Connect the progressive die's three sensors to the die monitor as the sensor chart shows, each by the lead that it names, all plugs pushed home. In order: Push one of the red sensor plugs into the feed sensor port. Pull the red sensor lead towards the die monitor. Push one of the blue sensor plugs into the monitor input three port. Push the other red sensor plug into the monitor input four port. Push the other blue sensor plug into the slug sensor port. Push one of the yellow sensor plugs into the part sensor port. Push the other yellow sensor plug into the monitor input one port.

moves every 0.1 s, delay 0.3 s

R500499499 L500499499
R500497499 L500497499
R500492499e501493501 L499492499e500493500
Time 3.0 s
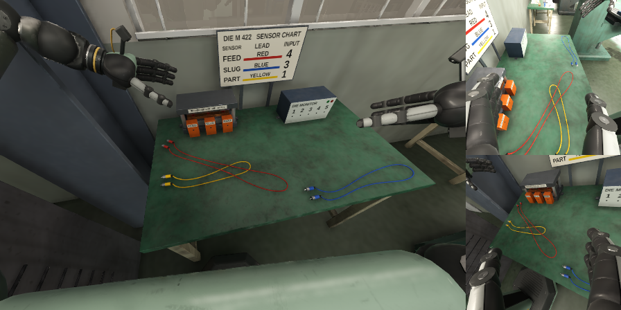C551 R579553324437561548574529560126t500425645i523574647m500574647r477574647e631519209 L450555362585550517518503402126t500576645i523426647m500426647r477426647e370549284

R499485498e501485501 L499485498e500485500
R499479498e501479501 L500479498e500479500
R500474498e500477502 L500475498e501477502
R500473499e500477502 L499473499e502477502
R500476499e500478502 L500476499e501478502
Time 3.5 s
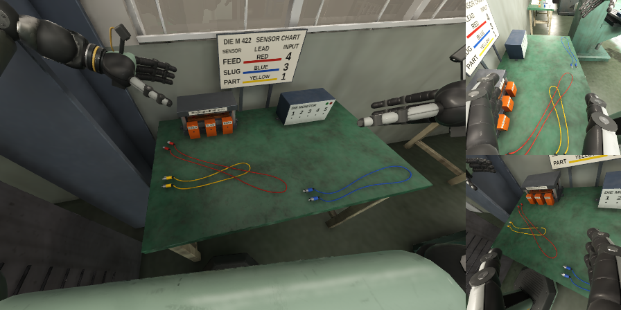C551 R579553324437561548574529560126t500425645i523574647m500574647r477574647e631520209 L450555362585550517518503402126t500576645i523426647m500426647r477426647e370550284

R500480499e501480502 L500479499e501479501
R500479499e501480502 L500479499e501479501
R499479499e501479502 L500479499e501480501
R499479499e500479501 L500479498e500479500
R499480498e500481501 L499480498e500481500
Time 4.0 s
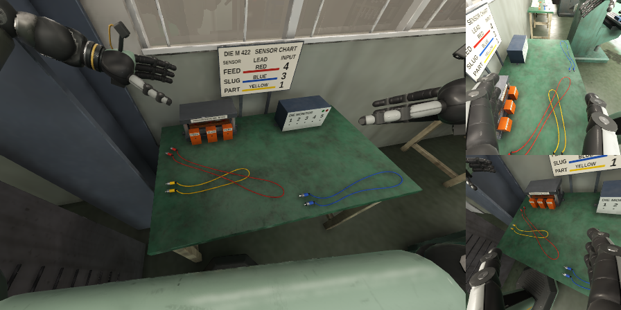C551 R579551324437561548575529560126t500425645i523574647m500574647r477574647e631520209 L450554362585550517518503402126t500576645i523426647m500426647r477426647e370549285

R500482498e501483501 L499482499e501483501
R500482499e501482502 L500482499e501482501
R500484499e501482502 L500483499e500483500
R500488499e501483501 L500488499e499486499
Re501490501
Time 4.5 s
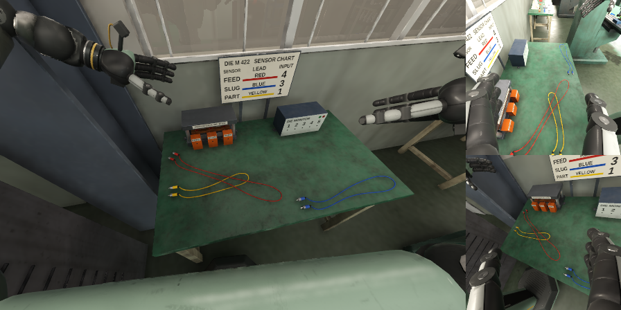C551 R579551324437561548575529560126t500425645i523574647m500574647r477574647e631519209 L450553362585550517518503402126t500576645i523426647m500426647r477426647e370549285

L499499498
hold
hold
hold
hold
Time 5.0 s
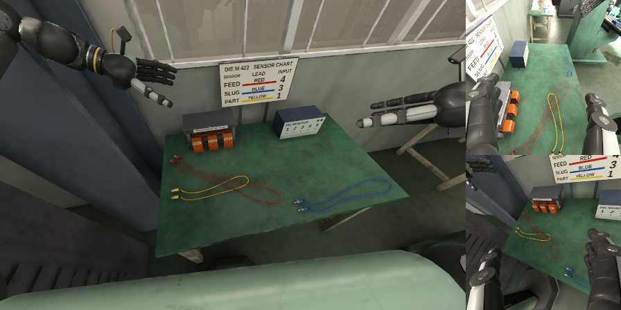C551 R579553324437561548574529560126t500425645i523574647m500574647r477574647e631518209 L450555362585550517518503402126t500576645i523426647m500426647r477426647e370549284

Li500495498r500495498
Li500485492r500485492
Li500481490r500481490
Li500478486r500478486
Li500485489r500485489
Li500490492r500490492
hold
